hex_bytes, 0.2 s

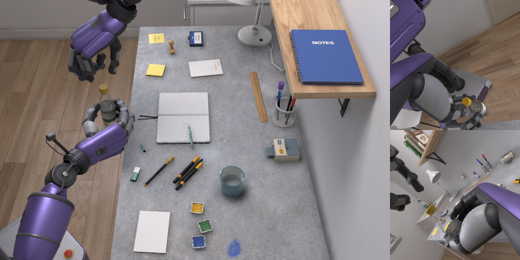R -333 1088 1049, -15 11 98, 99 0 15, 49, tips 27 44 217, 36 119 219, 7 119 219, -22 117 213, -48 119 191. L -330 920 1061, 0 100 1, 95 0 30, 51, tips 26 -43 218, 42 -121 219, 11 -121 219, -17 -70 116, -38 -68 104. Camera 1995, -1 76 65, 100 1 0

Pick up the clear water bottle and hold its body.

800800800800800800CB58008008008008008008008008008008008008008008007FE80A851800800800B9C7FF7AF7FF7FF8287FF8008357FF800800800800800800
